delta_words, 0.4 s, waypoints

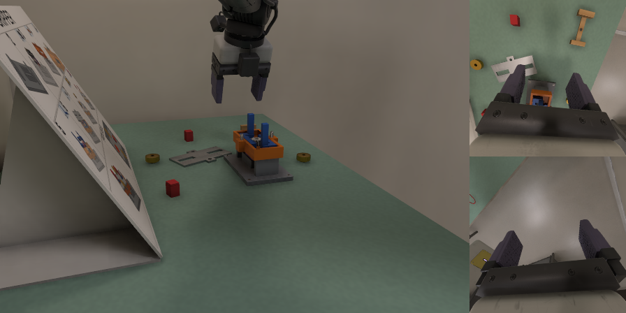R 368 -57 732, -12 99 -8, 15 10 98, 94. L 5 149 789, -10 94 33, 95 0 30, 68. Base. Camera 264, 0 33 94, 100 -1 0

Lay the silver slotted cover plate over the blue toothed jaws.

R right 0 L left 21 up 8 near 15 tipnear 1 ccw 24 tipright 7 B500500500
